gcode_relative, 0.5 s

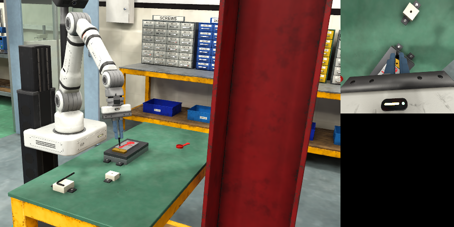R 506 -238 121, 20 -12 -97, -73 -67 -7, 9. Base. Camera 1186 -1329 573, -38 89 -27, 91 40 5

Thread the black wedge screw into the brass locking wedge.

G91 G1 X-15.5 Y30.3 Z-14.9 A5.4 B8.8 C7.2 S0.3
